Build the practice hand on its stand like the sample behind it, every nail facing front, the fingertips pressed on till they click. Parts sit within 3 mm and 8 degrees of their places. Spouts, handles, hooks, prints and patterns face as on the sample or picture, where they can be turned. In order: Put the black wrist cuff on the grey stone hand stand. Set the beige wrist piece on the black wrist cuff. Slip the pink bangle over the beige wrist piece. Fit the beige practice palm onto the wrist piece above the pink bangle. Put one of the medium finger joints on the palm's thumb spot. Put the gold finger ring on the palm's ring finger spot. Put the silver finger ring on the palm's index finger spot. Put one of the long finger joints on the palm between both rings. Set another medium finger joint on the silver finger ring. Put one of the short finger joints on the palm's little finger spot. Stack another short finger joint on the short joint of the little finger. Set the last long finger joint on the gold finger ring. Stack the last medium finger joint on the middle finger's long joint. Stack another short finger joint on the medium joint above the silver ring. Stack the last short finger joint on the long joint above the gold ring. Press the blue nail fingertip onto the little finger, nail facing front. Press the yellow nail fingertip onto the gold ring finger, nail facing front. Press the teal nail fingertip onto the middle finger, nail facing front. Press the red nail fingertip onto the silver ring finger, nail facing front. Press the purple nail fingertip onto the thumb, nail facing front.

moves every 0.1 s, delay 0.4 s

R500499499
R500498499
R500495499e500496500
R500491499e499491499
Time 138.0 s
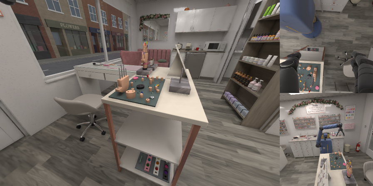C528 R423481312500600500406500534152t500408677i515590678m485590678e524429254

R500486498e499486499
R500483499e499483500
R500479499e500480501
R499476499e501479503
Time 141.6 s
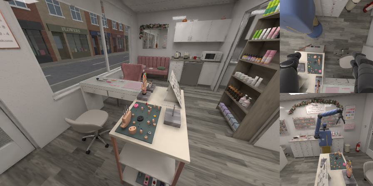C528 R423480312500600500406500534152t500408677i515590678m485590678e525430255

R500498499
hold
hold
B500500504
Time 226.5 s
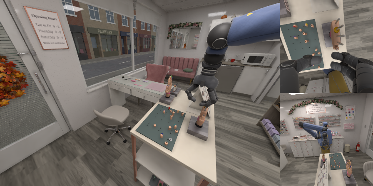C528 R585581367501600500566500425024t500476659i515522660m485522660e641467275

R465542484500512501500e496522528
R464542484500513501500e492522530
R464542484500513500500e491523531
R468538486500510500500e491524530
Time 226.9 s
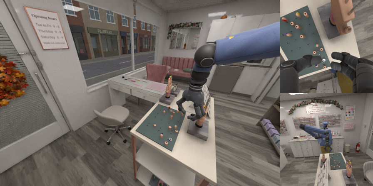C528 R571600361501600500551500414024t500476659i515523660m485522660e642475285

R473532488500507501500e492521525
R482523492500504501500
R489516494
R494508497
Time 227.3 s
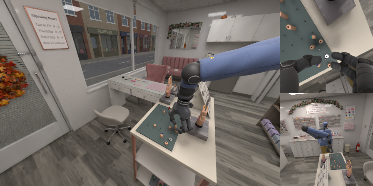C528 R556618354501600500534500406024t500476659i515523660m485522660e638484297

R497503499
hold
hold
hold
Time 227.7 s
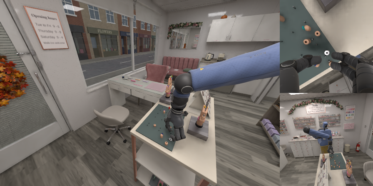C528 R550627351501600500530500405024t500476659i515523660m485522660e635490306

R500507500
R500515500
R500522500
R499522500
R499519498e500513508
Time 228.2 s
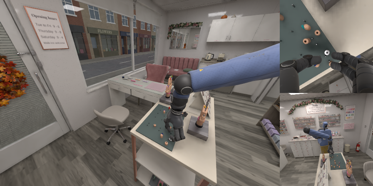C528 R550628351500600500530500405024t500476659i515523660m485522660e635491306

R499512499t500506500i500496500m500496500e501508504
R498506499i500495500m500495500e502506502
R498503499t500506500i500495500m500495500e502505502
Ri500495500m500495500e502503501
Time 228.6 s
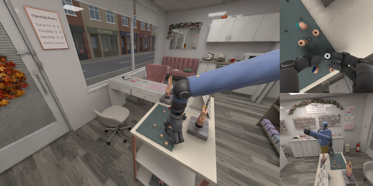C528 R550637352500600500530500405024t500476659i515523660m485522660e635498311

R499500500t500503500i500495500m500495500
Ri500495500m500495500
Rt500499500i500499500m500499500
Rt500500499i500499499m500499499
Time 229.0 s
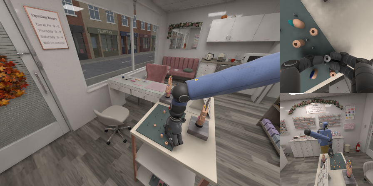C528 R550640351500600500530500405013t500482659i515518660m485518660e635499312

hold
Rt500502499i500498499m500498499
hold
R499493499
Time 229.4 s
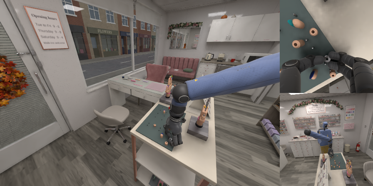C528 R550640352500600500530500405010t500482658i515515660m485515660e635499312

R499482499
R504469501
R513459504e512477474
R524453508e516474467
R530453509e518477465
R533455510e518480466
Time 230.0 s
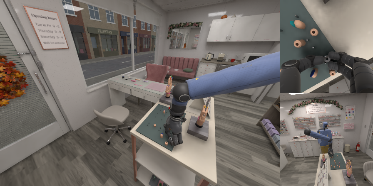C528 R550636351500600500530500405009t500483658i515514660m485514660e636495308

R533456511500499500500e515482467
R533457511e512483469
R534456511e510484471
R534456511e507485473
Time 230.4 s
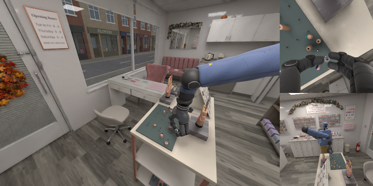C528 R559620354500600500530500405009t500483658i515514660m485514660e641487298

R534455512500499499500e505484475
R533457510e503486478
R533457510500499499500e500485480
R532459510e498487482
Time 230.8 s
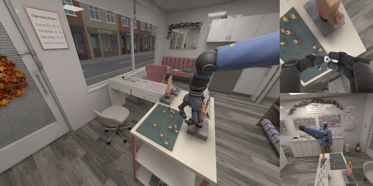C528 R575599360499600500531501405009t500483658i515514660m485514660e647477281

R531461510e497488485
R528471509e498491491
R522484507500499499500e499496496
R514497505
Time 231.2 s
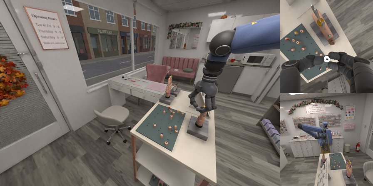C528 R590582364499600500532501405009t500483658i515514660m485514660e647471271

R506507502
R500510500
R498507499
R498503499
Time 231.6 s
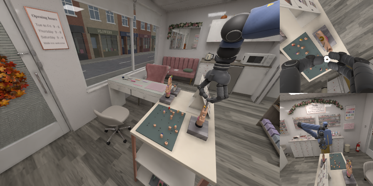C528 R601572368499600500533501406009t500483658i515514660m485514660e647469268

R498501499
hold
hold
hold
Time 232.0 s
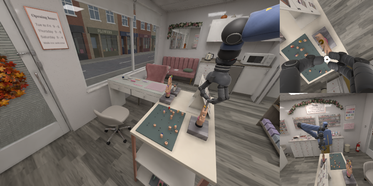C528 R602575368500600500533500406009t500483658i515514660m485514660e648470269

R499500499
R499502499
R499504499
R499505499
R498504499
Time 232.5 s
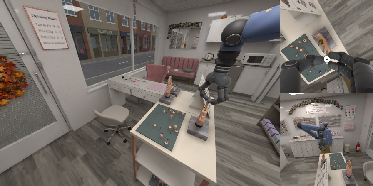C528 R602576368500600500533500406009t500483658i515514660m485514660e648470269

R498504499
R498504500
R499504500
R499503500
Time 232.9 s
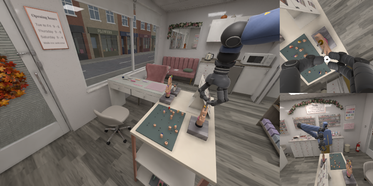C528 R602578368500600500533500406009t500483658i515514660m485514660e649471269

hold
hold
hold
R498507499500496500500
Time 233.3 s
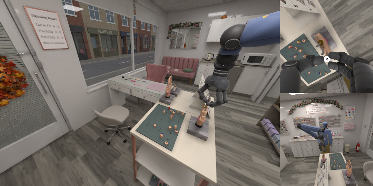C528 R602580368500600500533500406009t500483658i515514660m485514660e649473270

R498516499500493500500
R499523498e505510507
R499524498500498500500e505510507
R499520499
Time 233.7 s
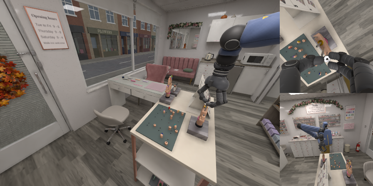C528 R602581368500600500533500406009t500483658i515514660m485514660e650473270

R499514499t500501500
R499508499i500499500m500499500
Rt500499500i500501500m500501500
Rt500498500i500502500m500502500
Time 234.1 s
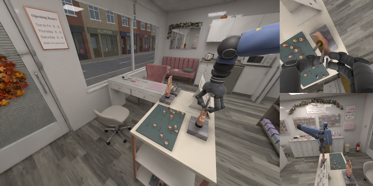C528 R602591368500600500539500408009t500483658i515514660m485514660e651476273

Rt500496500i500504500m500504500
Rt500496500i500504500m500504500
Rt500498500i500504500m500504500
hold
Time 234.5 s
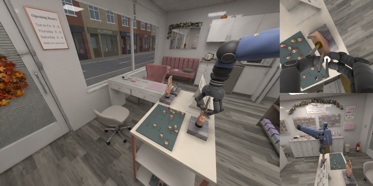C528 R602594368500600500539500408010t500482658i515515660m485515660e652478274

hold
R498493499
R498487499
R498486499
R499489499
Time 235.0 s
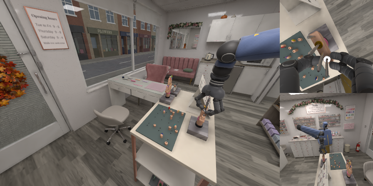C528 R602594368500600500539500408018t500478659i515519660m485520660e652478274

R499494500
R499497500
hold
hold
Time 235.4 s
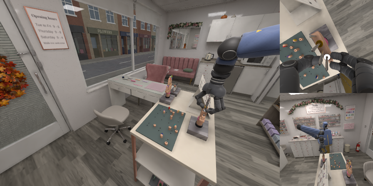C528 R602590368500600500539501408019t500478659i515520660m485520660e652477272

R499498499t500497503i500503502m500503502
Rt500483514i500517513m500517513
Rt500458521i500543520m500543520
Rt500445515i500557515m500557515
Rt500452504i500550504m500550504
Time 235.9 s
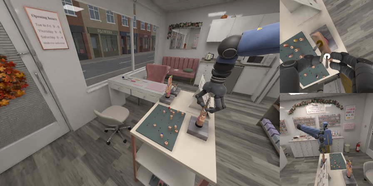C528 R602589368500600500539500408019t500478659i515520660m485520660e651476272

Rt500471498
Rt500485497i500513497m500513497
hold
hold
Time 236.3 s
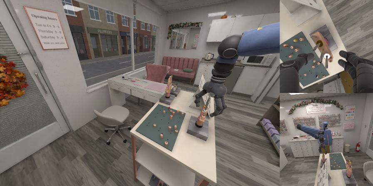C528 R602589368500600500539500408098t500439680i515560681m485560681e651476272

R498488499t500508500i500491500m500492500
R498476499t500512500i500488500m500488500
R498465499t500511499i500489500m500489500e491485492
R498462500t500508499i500489499m500489499e489483492
